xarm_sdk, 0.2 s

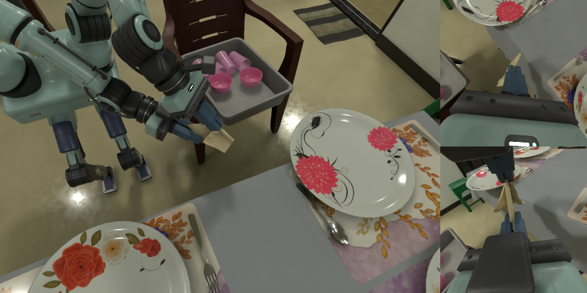R 393 351 810, 64 71 -31, 74 -67 0, 9. L 424 383 886, 41 46 -79, 70 -71 -5, 2. Camera 715 265 1333, -45 21 -87, 38 92 2
right.set_servo_cartesian([392.8, 351.0, 809.8, 179.4, -71.8, 48.7])
right.set_gripper_position(83)
left.set_servo_cartesian([423.7, 382.7, 885.9, -176.5, -37.9, 42.7])
left.set_gripper_position(17)

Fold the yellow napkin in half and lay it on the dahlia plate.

right.set_servo_cartesian([394.3, 349.0, 809.8, 179.4, -71.8, 48.6])
right.set_gripper_position(294)
left.set_gripper_position(2)
